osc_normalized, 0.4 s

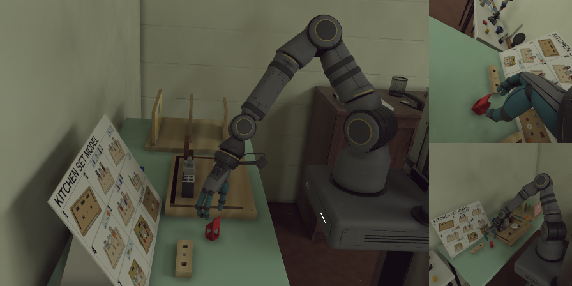R 447 95 63, 0 0 -100, 68 74 0, 40, tips 13 13 104, 18 65 105, 4 66 105. Base. Camera 502 931 621, -5 -91 -41, -100 3 6

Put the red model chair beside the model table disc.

[-0.002, 0.002, -0.144, 0.000, 0.000, 0.000, 0.00, 0.000, 0.000, 0.000, 0.000, 0.000, 0.000, 0.000, 0.000, 0.000, 0.000, 0.000, 0.000]
